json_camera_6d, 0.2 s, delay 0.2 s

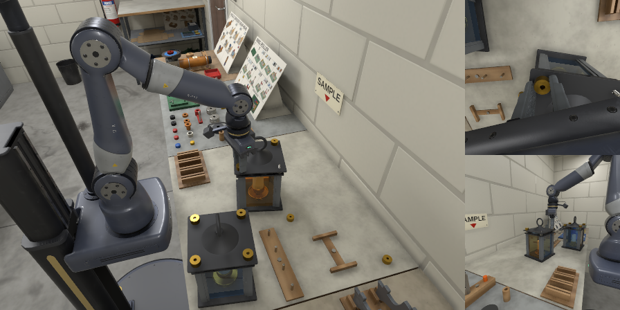R 24 31 915, 5 77 63, -44 -55 71, 24. Base. Camera 1652, -5 -78 -63
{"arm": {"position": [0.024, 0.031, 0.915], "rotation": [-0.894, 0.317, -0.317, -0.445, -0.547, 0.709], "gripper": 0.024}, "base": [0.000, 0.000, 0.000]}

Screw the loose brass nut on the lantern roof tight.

{"arm": {"position": [0.024, 0.030, 0.915], "rotation": [-0.913, 0.292, -0.286, -0.405, -0.561, 0.722], "gripper": 0.039}, "base": [0.000, 0.000, 0.000]}
